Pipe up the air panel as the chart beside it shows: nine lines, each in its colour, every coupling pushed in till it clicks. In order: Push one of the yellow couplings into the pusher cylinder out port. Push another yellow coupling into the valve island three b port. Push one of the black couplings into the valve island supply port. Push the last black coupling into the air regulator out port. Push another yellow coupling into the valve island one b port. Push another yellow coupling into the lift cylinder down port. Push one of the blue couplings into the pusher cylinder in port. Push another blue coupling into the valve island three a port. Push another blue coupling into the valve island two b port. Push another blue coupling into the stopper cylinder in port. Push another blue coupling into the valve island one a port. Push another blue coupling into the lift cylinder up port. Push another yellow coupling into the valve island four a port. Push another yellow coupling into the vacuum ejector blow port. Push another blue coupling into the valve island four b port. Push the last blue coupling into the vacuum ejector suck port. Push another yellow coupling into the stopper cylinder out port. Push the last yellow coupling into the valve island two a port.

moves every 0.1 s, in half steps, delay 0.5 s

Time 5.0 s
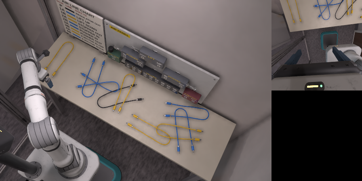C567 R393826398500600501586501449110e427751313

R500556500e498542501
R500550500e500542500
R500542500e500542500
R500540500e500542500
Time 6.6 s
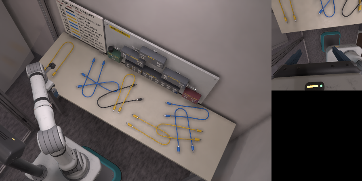C567 R393859398500600501586501449110e426781314

R500528500e501536497
R500514500e501520497
hold
hold
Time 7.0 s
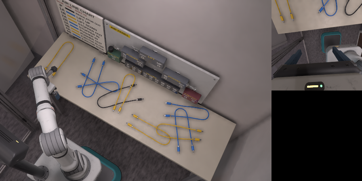C567 R393868398500600501586501449110e426791313

hold
hold
R502504499500502500460
R512506499502510499460
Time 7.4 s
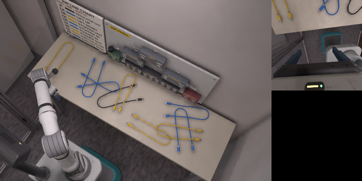C567 R393873398500600501586501449110e427798313

R526506499503522498460
R543506499507536495500
R556510500509548492460
R567512498508558490460
R569512498508562490460
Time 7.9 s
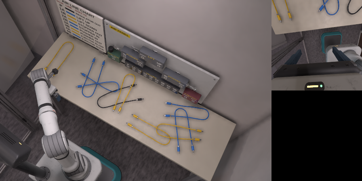C567 R393873398500600501586501448110e427798313

R572512499508562487460
R572512499505562487463
R572510499503562486500
R572512499501562484500
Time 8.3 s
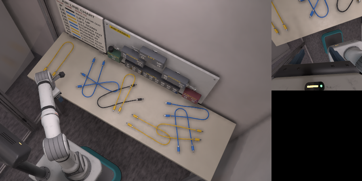C567 R401874398504600504570501429083e428798309

R572512499501562484500
R571512497500562486500
R572512499497562485500
R572512499495562486500
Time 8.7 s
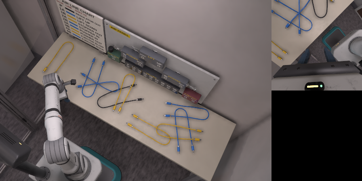C567 R417876397514599505530501405047e429798307

R572512499495562486500
R571512497494562487500
R570512500492562488500
R572512499490562490500
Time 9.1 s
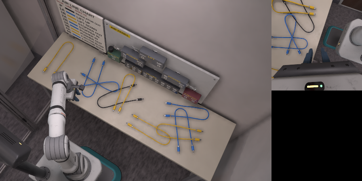C567 R432878397524597496483500401028e429798310

R572512499489562491500
R571512497489560491500
R572512499487560492500
R572512499487562495500
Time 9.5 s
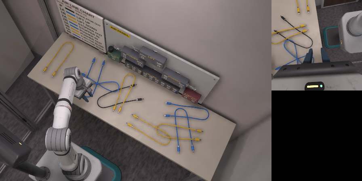C567 R448881396528594480440500420028e429798320

R572514499486562497500
R571514497486560497500
R568520497487558499500
R559528498490552500500
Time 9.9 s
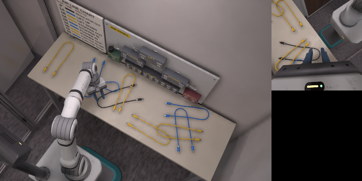C567 R464883396519590461410500456028e434801333

R538540498493532500500
R514544500497512499500
R502530499
R500512500500500500500
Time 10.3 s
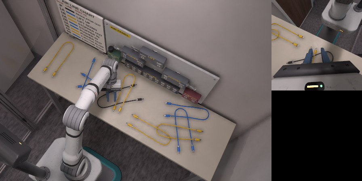C567 R481885395496584446400500506028e449808348

hold
hold
hold
R499514496
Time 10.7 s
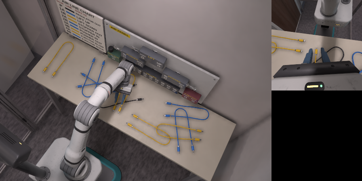C567 R488892395485582445404500527028e454812352

R503528493
R503542491
R505548489500498500500
R503544491
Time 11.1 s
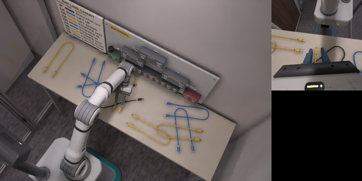C567 R488894395484582445404500527028e455812353

R502534492
R501520494
hold
hold
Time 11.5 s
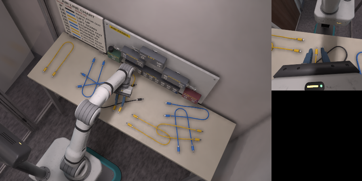C567 R488899394484582444404500527028e455813354

hold
hold
R501520502
R503538505
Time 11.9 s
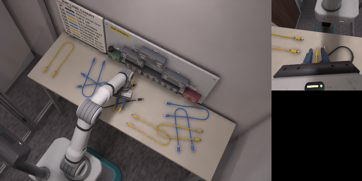C567 R489906392485582444403500526028e457814355

R503548505
R501544502
R499528498
hold
hold
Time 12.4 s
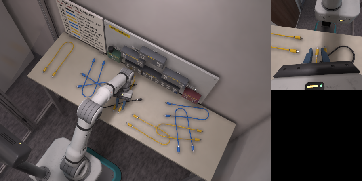C567 R489908393485582444403500526028e457815356

hold
hold
R500502500502498499472
hold
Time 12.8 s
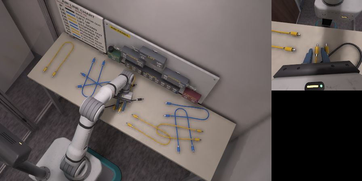C567 R489915393485582444403500526028e459817359

R500502500500500500500
hold
hold
hold
hold
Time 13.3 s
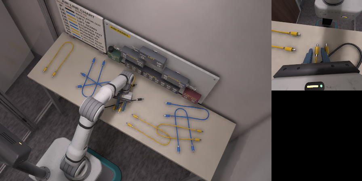C567 R489915393486582445403500525028e459817359

hold
R500490500
R500470500
R499444503500494500500
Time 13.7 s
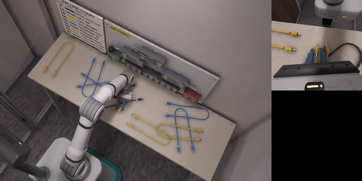C567 R489915393486582445403500526016e459817359

R499416506498486501500
R500396510494472502500
R503384518491454501500
R502380523490444500500
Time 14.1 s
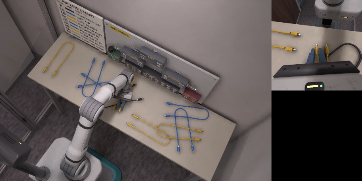C567 R490914393486582445403500526013e459817359

R500378524489440498500
R502378523489438498500
R502378523489438498500
R503380525491438497500
